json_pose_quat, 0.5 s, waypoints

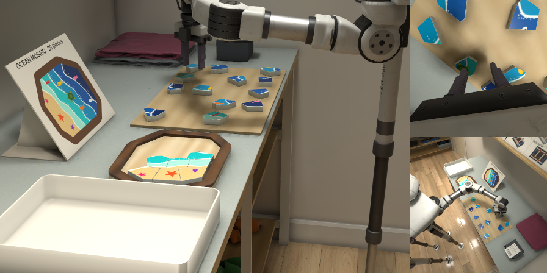R 615 -446 69, 0 0 -100, -61 79 0, 51. Base. Camera 939 1526 626, -16 -91 -37, -98 18 -2
{"arm": {"position": [0.615, -0.446, 0.069], "rotation": [0.000, 0.324, -0.946, -0.002], "gripper": 0.051}, "base": [0.000, 0.000, 0.000]}

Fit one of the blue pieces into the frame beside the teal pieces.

{"arm": {"position": [0.599, -0.564, 0.060], "rotation": [0.001, 0.281, -0.960, -0.001]}}
